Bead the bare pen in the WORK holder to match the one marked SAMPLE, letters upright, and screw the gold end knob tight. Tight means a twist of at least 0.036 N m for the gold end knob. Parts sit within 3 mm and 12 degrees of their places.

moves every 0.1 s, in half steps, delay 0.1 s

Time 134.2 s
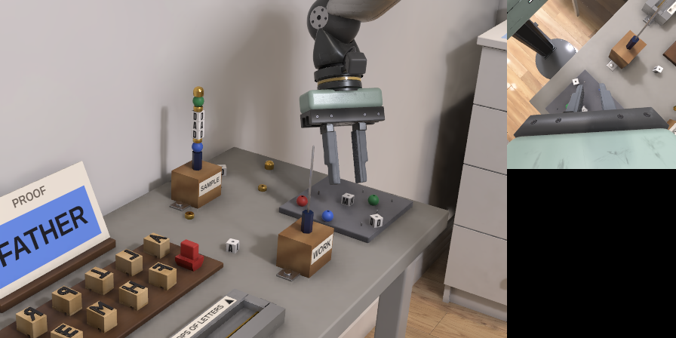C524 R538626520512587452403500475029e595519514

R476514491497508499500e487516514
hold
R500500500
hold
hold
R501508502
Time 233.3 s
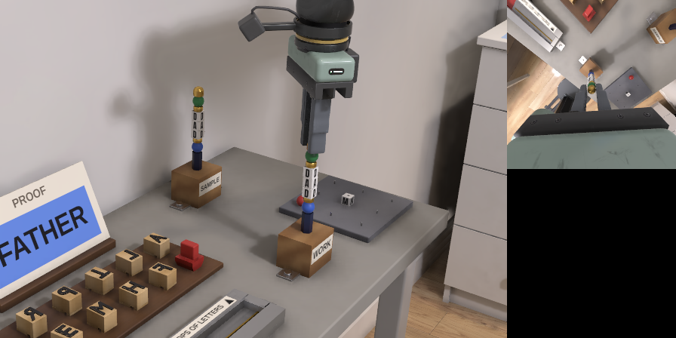C524 R523601494500600500473500596014e605523527

R500500500500502500495
hold
R500500500500508500500
R500500500500548500500
R500502500500592500500
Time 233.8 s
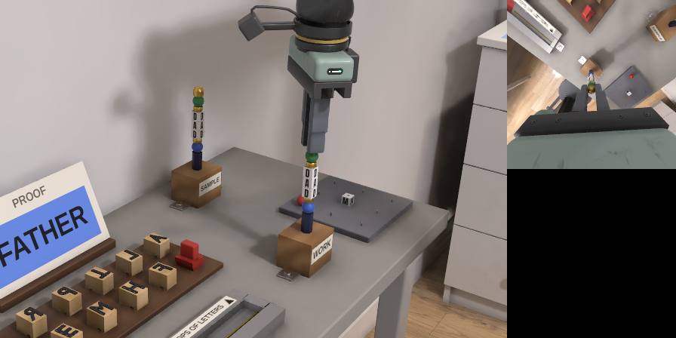C524 R523601494500600500481500598014e605522527

R500502500500610500500
R500502500500612500500
R501502502500612500500
R500502500500612500500
R500502500499614498500
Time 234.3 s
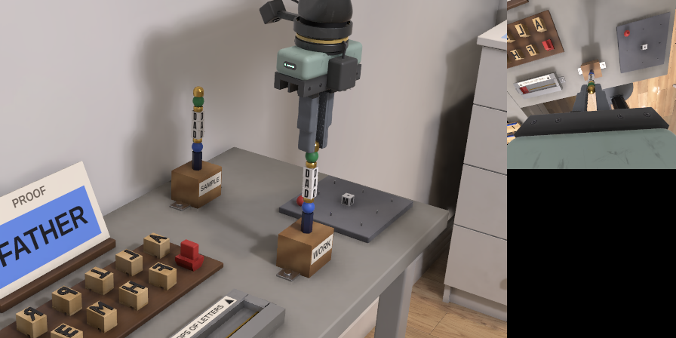C524 R523601494500600500575500566014e607513513

R500502500499612498500
R500502500500612500500e499486462
R500502500502614499500
R500502500502614499500
R500502500500614500500
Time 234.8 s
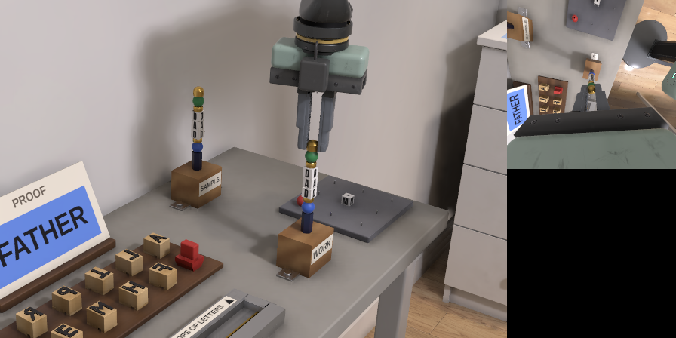C524 R523601494500600500593500464014e607508501

R500502500500612500500
R500502500500612500500
R500502500500614500500
R500502500500614500500
R500502500500614500500e498498488
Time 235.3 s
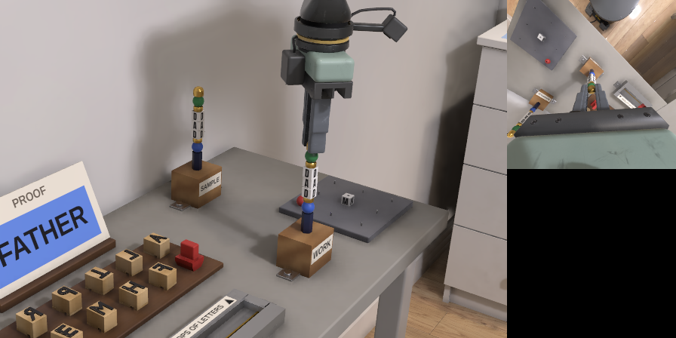C524 R524601494500600500512500401014e606505492

R500502500499614498500
R500502500499614498500
R497502499500614500500
R500502500500614500500
R500502500500614500500
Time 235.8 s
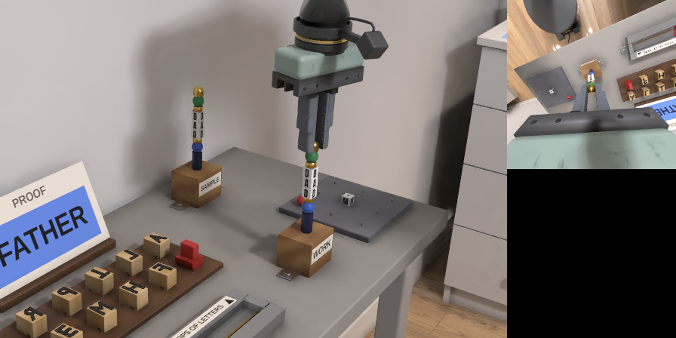C524 R523601494500600500418500443014e605504488

R500502500500614500500
R500502500500614500500
R497502499500614500500
R497502499500614500500
R498502501500614500500
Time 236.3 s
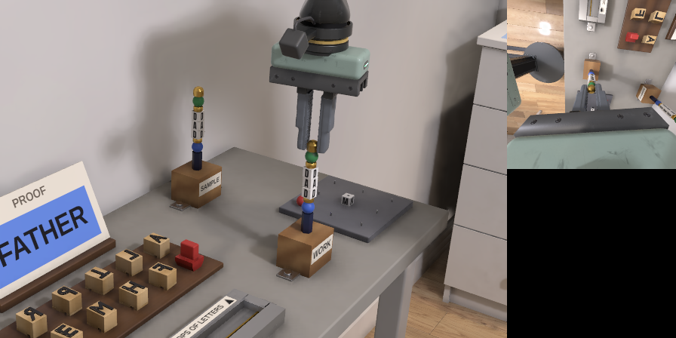C524 R523601494500600500411500546014e605504483

R500502500500606500500
R498502501500566500500
R498502501500524500500
hold
hold
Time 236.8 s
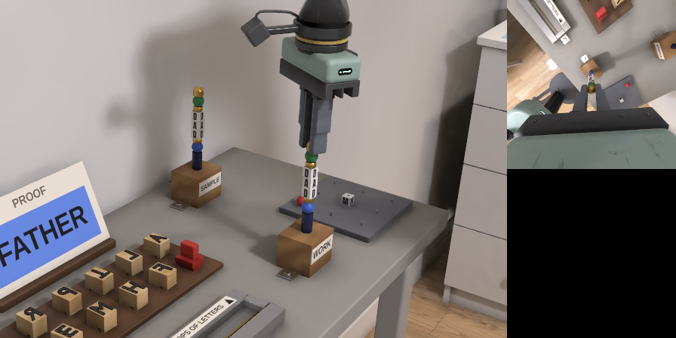C524 R523601494500600500455500589014e604504481

R500500500500518500500
R500500500500536500500
R500500500500526500500
hold
hold
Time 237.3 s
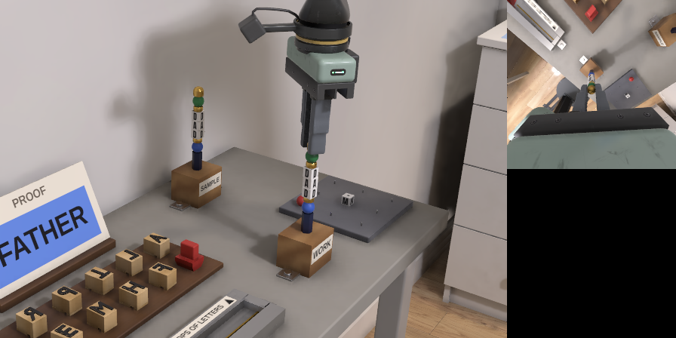C524 R523601494500600499470500595014e604504481

R498500501502500499526
hold
hold
hold
R502498499
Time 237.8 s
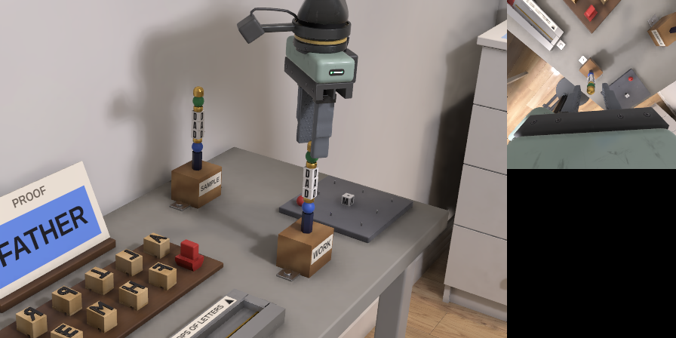C524 R523601494500600500470500595040e604504481

R502486499
R500470500
R502454499498500501500
R508444498
R520434495
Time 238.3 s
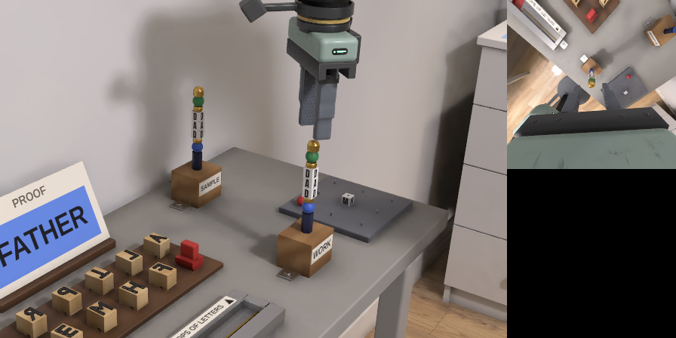C524 R524594493500600500470500595040e606503480

R528428493
R533426493
R533432493
R524448493
R516466496
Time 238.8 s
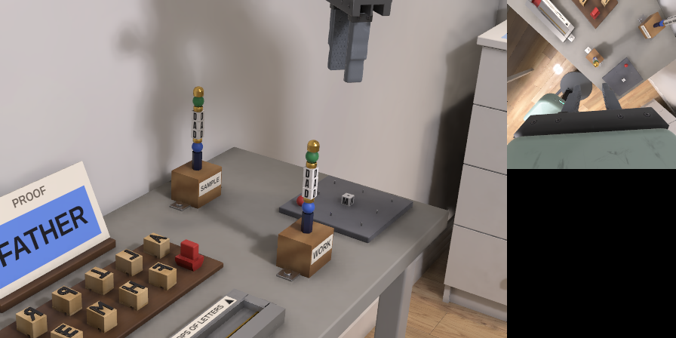C524 R532575492499600500470500595040e618499475

R508486498
hold
R500500500
hold
hold
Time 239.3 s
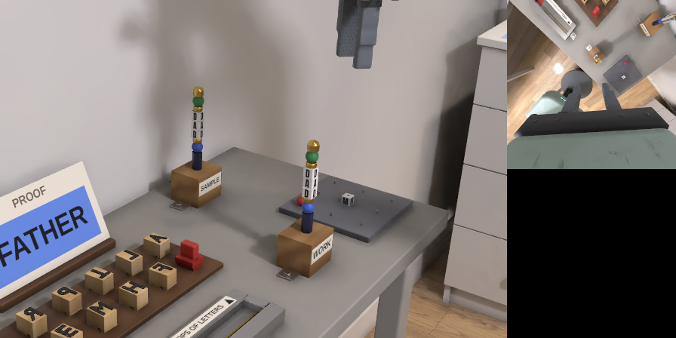C524 R533572491500600499470500595040e621499474

hold
hold
hold
hold
hold
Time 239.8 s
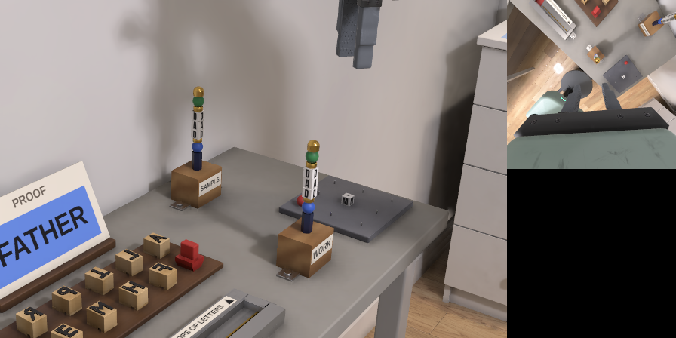C524 R533572491500600499470500595040e621499474

done
